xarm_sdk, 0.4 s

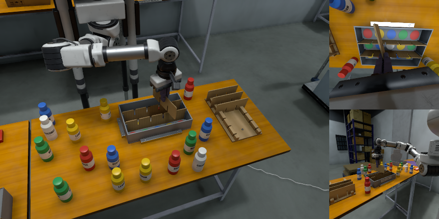R 628 150 151, 0 0 -100, 25 -97 0, 2. Base. Camera 1255 -124 824, -62 28 -73, 34 94 6
arm.set_servo_cartesian([627.8, 150.3, 150.8, -179.8, -0.1, 14.5])
arm.set_gripper_position(16)
base.move(0.0, 0.0, 0.0)

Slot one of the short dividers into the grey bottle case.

arm.set_servo_cartesian([613.4, 94.8, 145.8, -179.7, 0.2, 0.8])
arm.set_gripper_position(1)
